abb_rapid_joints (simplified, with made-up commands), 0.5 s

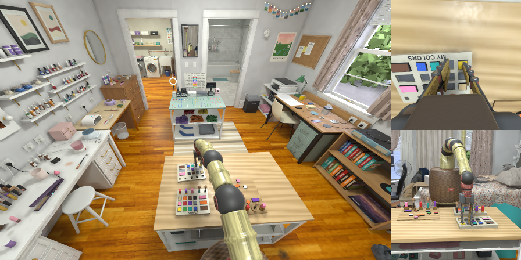R joints 5 77 10 38 -1 54 3, 835 -64 46, -1 -1 -100, -12 -99 1, 35. Torso joints 387. Base. Camera 65 170 1092, 76 -20 -61, -25 -97 0
MoveAbsJ [4.5,77.1,10.5,38.2,-0.5,54.2,2.9], v10, fine, tool0;
g_MoveTo 34.5;
Set_torso [387.1];
Set_base [0.0,0.0,0.0];

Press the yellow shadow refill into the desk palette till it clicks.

MoveAbsJ [4.5,81.1,8.9,35.0,-0.2,55.4,2.7], v40, fine, tool0;
g_MoveTo 34.2;
Set_base [-0.1,0.0,0.0];
